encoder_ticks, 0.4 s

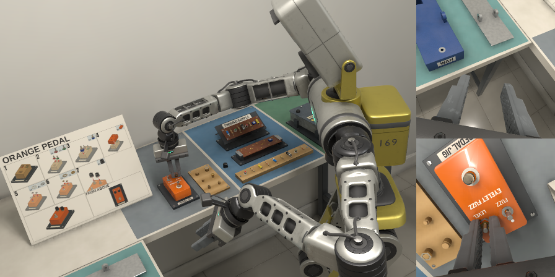R joints 74 20 -71 60 -110 94 -66, 568 -146 62, 0 0 -100, 98 22 0, 10. L joints 82 84 -90 137 -136 55 60, 438 277 162, 73 -10 -68, -14 -99 0, 39. Torso joints 431. Base. Camera 255 1098 982, 12 -84 -53, -99 -6 -14
2885,2271,1240,2729,796,3112,1302,10,2987,3008,1022,3612,502,2677,2729,39,431,0,0,2048

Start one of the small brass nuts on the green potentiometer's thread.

2866,2264,1282,2728,763,3131,1914,8,2986,3008,1022,3612,502,2676,2729,39,431,0,0,2048
